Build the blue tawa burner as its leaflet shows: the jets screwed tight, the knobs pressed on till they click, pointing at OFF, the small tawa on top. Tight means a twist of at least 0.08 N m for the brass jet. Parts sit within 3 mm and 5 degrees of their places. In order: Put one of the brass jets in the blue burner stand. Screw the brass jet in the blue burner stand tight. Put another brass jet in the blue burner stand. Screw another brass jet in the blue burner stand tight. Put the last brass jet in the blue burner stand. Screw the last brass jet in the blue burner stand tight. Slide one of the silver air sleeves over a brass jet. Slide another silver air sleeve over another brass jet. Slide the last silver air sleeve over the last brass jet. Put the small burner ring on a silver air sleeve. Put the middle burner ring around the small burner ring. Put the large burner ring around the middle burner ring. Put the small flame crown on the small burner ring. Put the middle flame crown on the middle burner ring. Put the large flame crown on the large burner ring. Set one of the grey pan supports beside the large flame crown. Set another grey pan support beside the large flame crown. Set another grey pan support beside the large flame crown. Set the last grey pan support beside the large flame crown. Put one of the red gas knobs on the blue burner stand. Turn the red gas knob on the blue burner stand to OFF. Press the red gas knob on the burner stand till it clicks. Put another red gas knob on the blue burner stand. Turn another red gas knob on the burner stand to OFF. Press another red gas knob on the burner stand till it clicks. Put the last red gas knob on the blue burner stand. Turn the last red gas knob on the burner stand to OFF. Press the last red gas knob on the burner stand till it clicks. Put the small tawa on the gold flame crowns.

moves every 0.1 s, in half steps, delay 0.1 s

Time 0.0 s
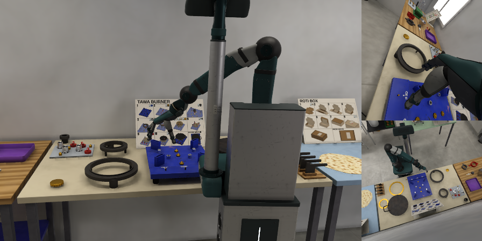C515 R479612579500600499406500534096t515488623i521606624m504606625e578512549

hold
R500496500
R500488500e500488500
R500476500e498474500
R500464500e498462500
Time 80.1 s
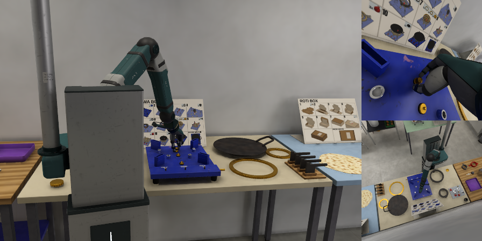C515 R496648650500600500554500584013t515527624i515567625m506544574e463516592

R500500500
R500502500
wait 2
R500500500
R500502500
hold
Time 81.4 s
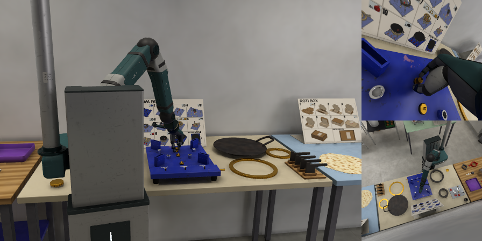C515 R496648650500600500554500584013t515527624i515567625m506544574e463516592

R500496500
R500496500
hold
hold
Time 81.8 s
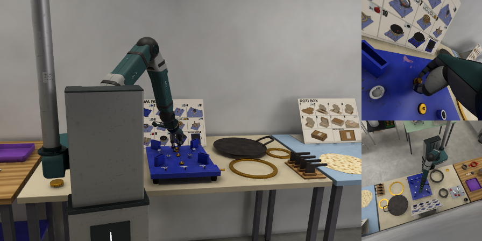C515 R496647650500600500554500584013t515527624i515567625m506544574e462515591

hold
Rt500504500i500496500
hold
Rt500504500i500496500
Rt500503500i500496500
Rt499503500i500496500
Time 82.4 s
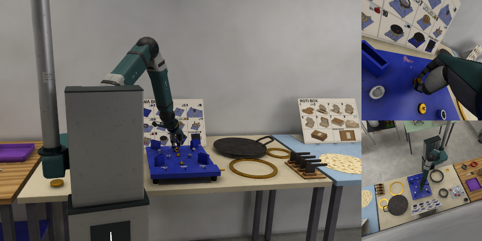C515 R496647650500600500554500584008t515530624i515563625m506544574e462515591

Rt499503500i500496500
Rt500503500i501495500
Rt500502499i500497499
Rt501508498i502491497m500500498
Rt501514495i502486494m500500497
Rm500500497
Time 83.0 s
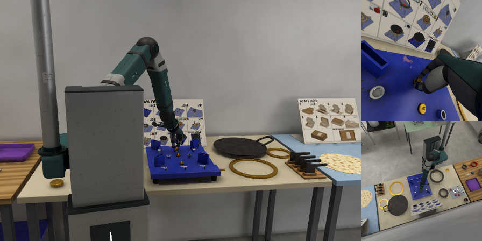C515 R496647650500600500554500584003t515533624i516559625m506544573e462515591

Rt501515495i502485494m500500497
Ri502485495m500500497
Rm500500497
Rm500500497
hold
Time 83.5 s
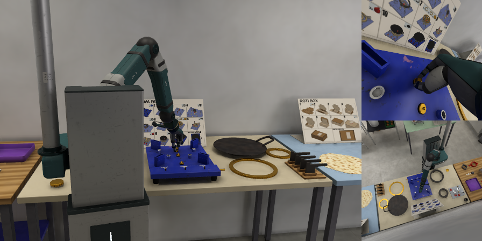C515 R496647650500600500554500584002t515534624i516559625m507544567e462515591

Rm500500497
hold
Rm500500497
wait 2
R502498498t502524491i504477490m500501500
Rt504534483i507467481
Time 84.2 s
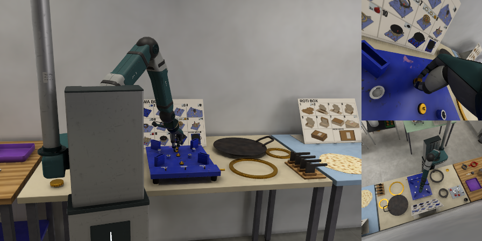C515 R496647650500600500554500584002t516534624i516559625m507544564e462515591

Rt504535483i507466481m500501499
Rt503535482i505465480
hold
hold
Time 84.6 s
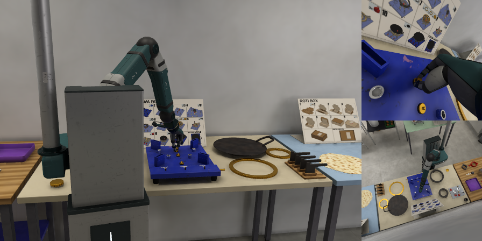C515 R496647650500600500554500584002t517535624i516558625m507545563e462515591

Rt501515495i502486495m500500501
Rt500501499i500499499m500500502
Rt500495500i500504500m500500503
Rt497496500i503503500
Rt493499500i507501500m500500502
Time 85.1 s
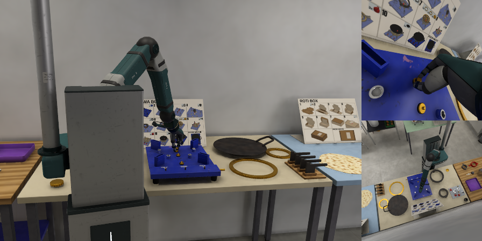C515 R496647650500600500554500584007t516531624i517561625m507545566e462515591

Rt489503500i510498500m500500502
Rt490505500i509496500
Rt496507499i504494499m500500502
Rt505511498i498489497
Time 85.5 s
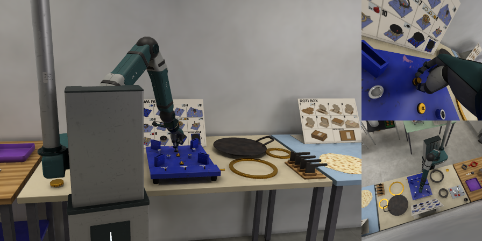C515 R496647650500600500554500584001t505535624i527558625m507545568e462515591

Rt511515497i494485495
Rt514511498
Rt513511498i495488496
Rt512512497i495488495
Rt512513496m500500501
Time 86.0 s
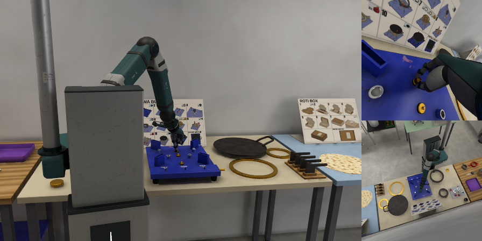C515 R496647650500600500554500584000t509536624i523556625m507545568e462515591

Rt512514495i496487494
Rt513515494
Rt513516494i498486493
Rt513517494i498485493
hold
Rt508499500i496502500
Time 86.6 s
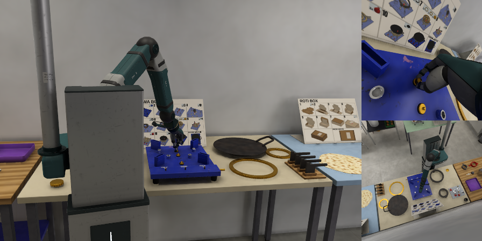C515 R496647650500600500554500584000t508536624i519557625m507545569e462515591

Rt508497500i497504500
Rt508496500i498505500
Rt503498500i501503500
Rt496499500i505501500
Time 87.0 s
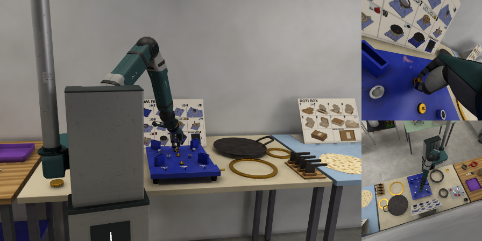C515 R496647650500600500554500584007t516531624i516562625m507545569e462515591

Rt491502500i509498500
Rt490505500i510496500
Rt494506500i506494500
Rt502509499i500491498
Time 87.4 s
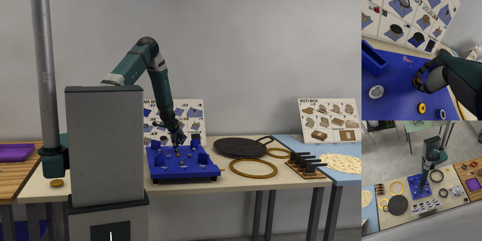C515 R496647650500600500554500584004t506534624i526560625m507545569e462515591

Rt509514497i495486495
Rt512516496i494484494
Rt513511498i495488496
hold
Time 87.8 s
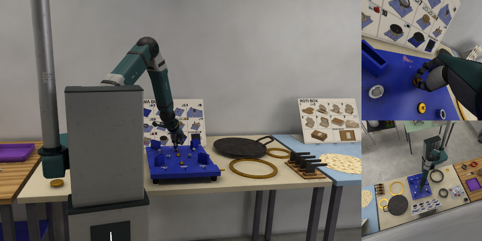C515 R496647650500600500554500584000t508537624i526554625m507545569e462515591

Rt512512497i494488495
Rt512513496
Rt512514495i496487494
hold
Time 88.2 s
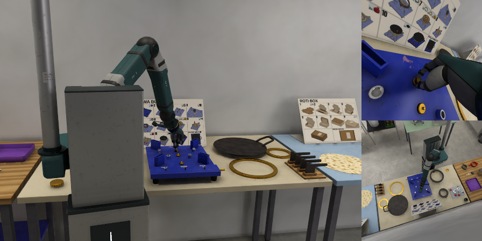C515 R496647650500600500554500584000t509536625i522556626m507545569e462515591

Rt512516495i498487494
Rt512516495
Rt512516494i498486494
Rt508514495i499487494
Rt505505498i500497498
Rt503496500i501505500
Ri500506500
Rt505496500i499505500
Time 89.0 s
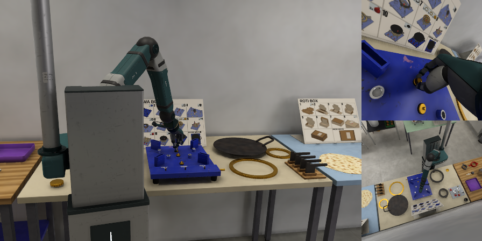C515 R496647650500600500554500584002t509535624i521558625m507545569e462515591

Rt505498500i497502500
Rt505499500i496501500
Rt499500500i501500500
Rt499500500i499500500m500499502
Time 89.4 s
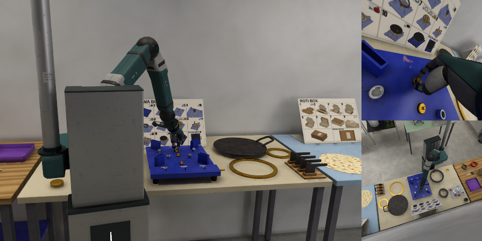C515 R496647650500600500554500584008t515531624i518563625m507545569e462515591

Rt500500501i497501501m499499504
Ri497501501m499499504
R500486500t501495500i498505500
R500446500
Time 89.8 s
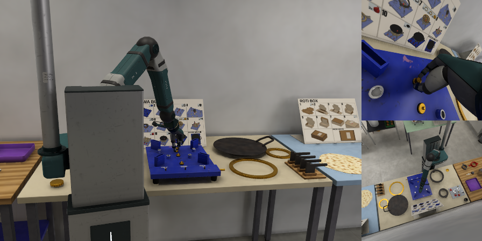C515 R496646650500600500554500584009t515530625i516564626m506544574e462515591

R488414501500498500500
R460416502500492500500
R431438507500486500500
R410468513500482500500
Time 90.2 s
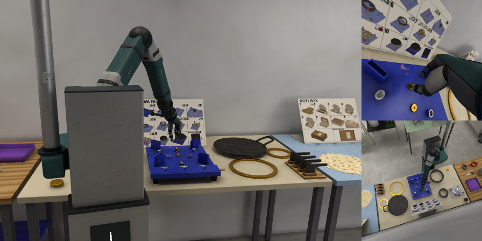C515 R488630651500600500550499587015t515526624i515568625m506544574e453503582

R396490513500478500500
R392500513498476502500
R390500514500476502500
R390500512500476502500
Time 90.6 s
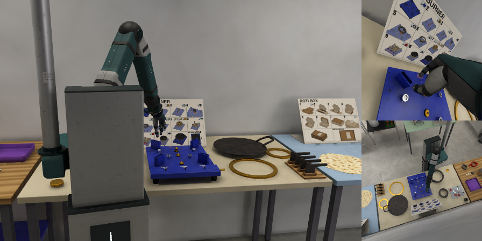C515 R469628653501600500536500593015t515526624i515568625m506544574e446501582

R388500512500476502500
R388500514500476502500
R388500514500474500500
R386500514500474500500
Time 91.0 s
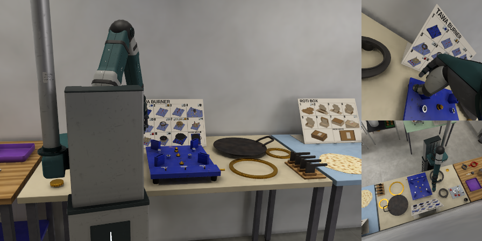C515 R444628656501600500516500599015t515526624i515568625m506544574e435499583

R386500512500474502500
R386502512500476502500
R386502512500476502500
R386500512500476502500
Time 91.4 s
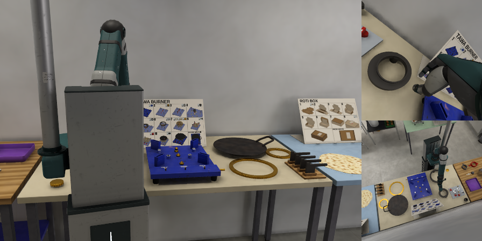C515 R421629658500600500498500600015t515526624i515568625m506544574e426500585

R386500512502476500500
R386500512502476500500
R388500512500476500500
R386500512500478502500
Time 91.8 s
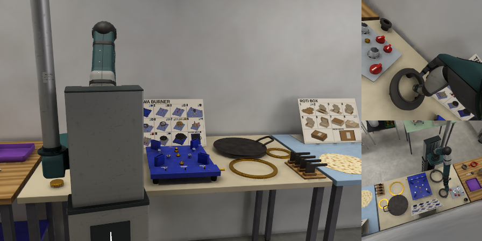C515 R398629661501600500480500598015t515526624i515568625m506544574e417502587

R386500512500478502500
R388500510500478500500
R388500510500480502500
R388500508500482502500
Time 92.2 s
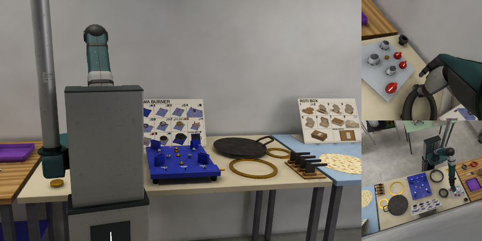C515 R378629664501600500466501594015t515526624i515568625m506544574e410504588

R390502510502482502500
R392510511502482500500
R403528508500484500500
R431556505500490500500
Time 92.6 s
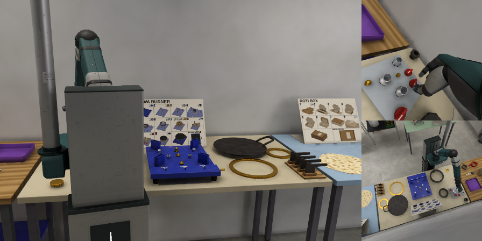C515 R353631666501600500453501588015t515526624i515568625m506544574e397512592

R462576502502494502500
R484570500502498502500
R496552498
R500526498
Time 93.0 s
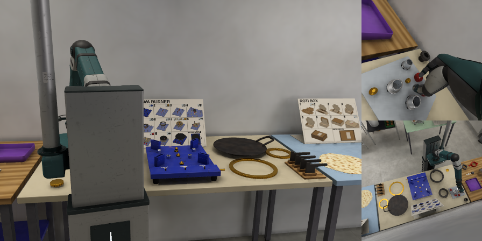C515 R348644667500600500450500587015t515526624i515568625m506544574e392520597

hold
hold
R487512505500498500500
R475526507
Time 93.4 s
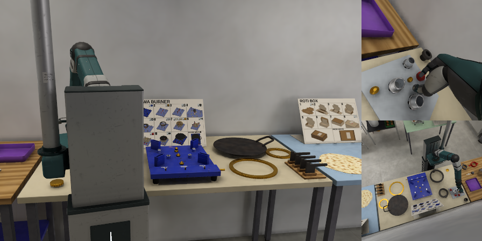C515 R348646667500600500450500587015t515526624i515568625m506544574e392523598

R481534504500498500500
R494534501
R500530500
R500524500
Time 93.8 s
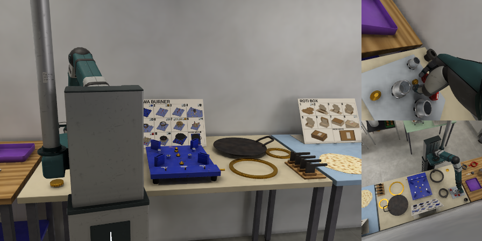C515 R345653668500600500449500586015t515526624i515568625m506544574e389528600

R500514500
hold
hold
hold
Rt501504500i500496500
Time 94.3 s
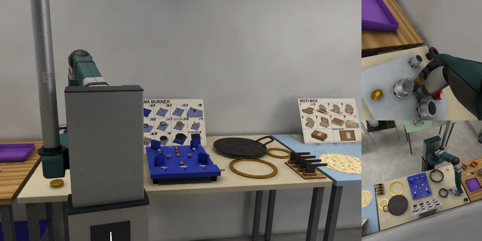C515 R345656668500600500449500586015t515526624i515568625m506544574e388531601

hold
Rt500504500i500495500
Rt500503500i500495500
Rt500503500i500495500
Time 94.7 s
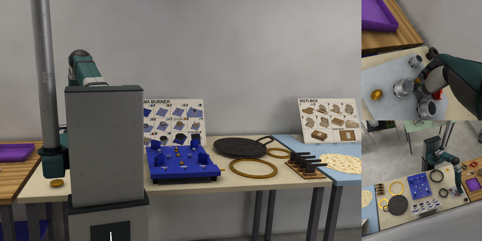C515 R345656668500600500449500586008t515530624i516563625m506544574e388531601

Rt500503500i500495500
Rt500503500i501495500
Rt500501500i500498499
Rt501504499i501495498m500500499
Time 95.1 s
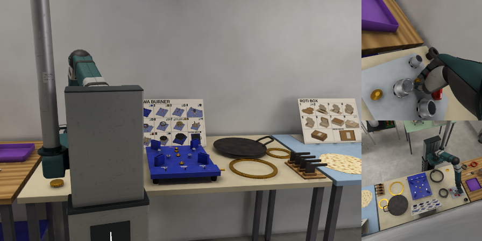C515 R345656668500600500449500586005t515532624i516559626m506544574e388531601

Rt501508498i501492497m500500497
hold
Rt501509498i501492498m500500497
Rm500500497
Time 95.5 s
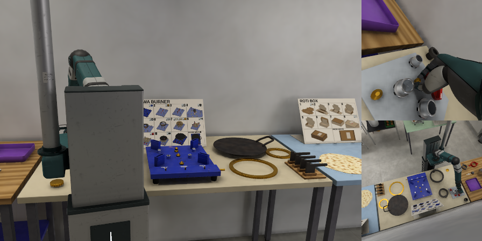C515 R345656668500600500449500586004t515532624i516558625m506544571e388531601

Rm500500497
Rm500500497
R500492500
R500456500m500500497
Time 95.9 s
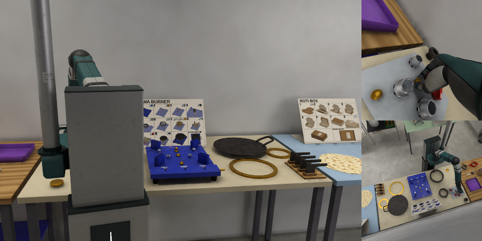C515 R345655668500600500449500586004t515533624i516558626m506545568e388530601

R502416498
R513398495m500500497
R529402493500504500500
R556430488498508500500m500501497
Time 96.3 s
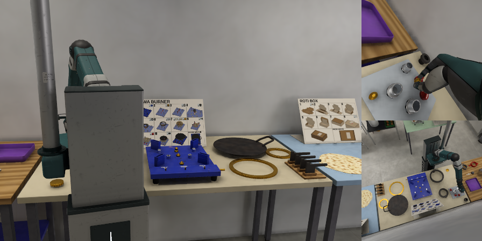C515 R347639667500600501449499586004t515533624i516558626m506545565e392520596

R583460481498512500500
R597482478500514500500
R603494479500516500500
R605500477498518500500
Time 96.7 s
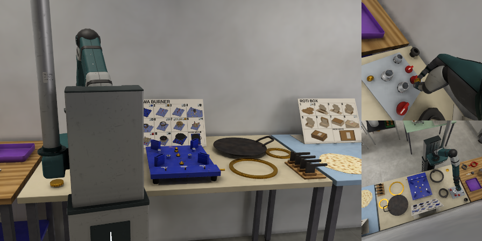C515 R367631662500600501459499591004t515533624i516558626m506546562e403507589

R605502477498518500500
R607500479498518498500
R607500479500520498500
R607502477500522500500
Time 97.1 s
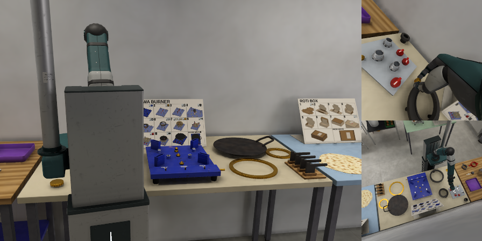C515 R388631657500600500473500596004t515533624i516558626m506546562e412503587

R609500477500522500500
R609500477498522498500
R609500477498524498500
R609500479500526500500
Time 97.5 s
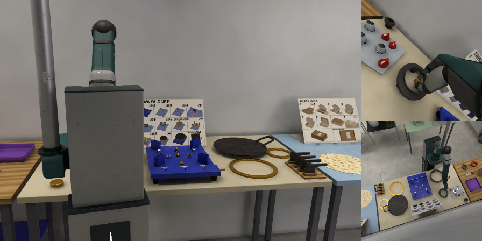C515 R408631652500600500487500599004t515533624i516558626m506546562e419500585

R611500478500526500500
R609500477500526498500
R611500478500526498500
R611500478500526498500
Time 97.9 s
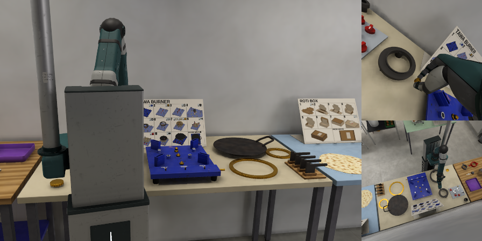C515 R432631646500600501509499600004t515533624i516558626m506546562e431498582

R611500476498528498500
R611500476498528500500
R611500476500528500500
R611500476500528498500
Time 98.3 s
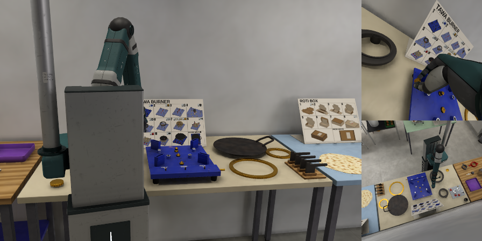C515 R452631642499600500527500596004t515533624i516558626m506546562e438497580

R611500474500528498500
R611500474500528498500
R611500476500526498500
R611502476498526500500
